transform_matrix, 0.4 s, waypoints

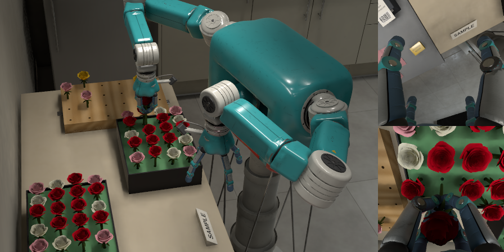R 293 -288 138, 0 -3 -100, 88 47 -1, 1, tips 0 -7 124, 7 0 123, 0 7 124, -8 0 124. L 349 227 305, 0 0 -100, 0 -100 0, 126, tips 0 73 123, 73 0 123, 0 -73 123, -73 0 123. Base. Camera 951 1118 1259, -40 -68 -61, -87 49 3
right matrix: -0.472 0.882 0.005 0.293 0.881 0.472 -0.032 -0.288 -0.031 -0.011 -0.999 0.138; gripper: 0.001; thumb: 0.000 -0.007 0.124; index: 0.007 0.000 0.123; middle: 0.000 0.007 0.124; ring: -0.008 0.000 0.124
left matrix: 1.000 0.000 -0.005 0.349 0.000 -1.000 0.000 0.227 -0.005 0.000 -1.000 0.305; gripper: 0.126; thumb: 0.000 0.073 0.123; index: 0.073 0.000 0.123; middle: 0.000 -0.073 0.123; ring: -0.073 0.000 0.123
base: 0.000 0.000 0.000

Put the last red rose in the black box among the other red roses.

right matrix: -0.472 0.882 0.006 0.294 0.881 0.472 -0.031 -0.289 -0.030 -0.009 -1.000 0.110; gripper: 0.000; thumb: 0.000 0.007 0.116; index: -0.009 0.000 0.112; middle: -0.002 -0.013 0.111; ring: 0.012 0.000 0.111
